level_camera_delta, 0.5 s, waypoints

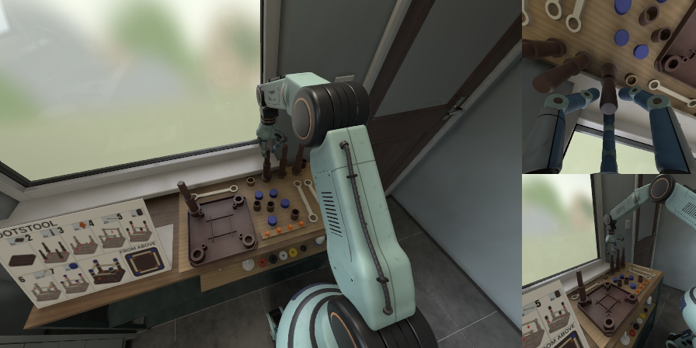R 29 527 601, 1 100 -1, -98 0 -18, 33, tips 0 -24 146, 21 13 147, -21 12 147. Base. Camera 743, 0 75 66, 100 0 0

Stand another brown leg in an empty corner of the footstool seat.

R500509499500500500475t500508500i493496500m507495500 B500500500
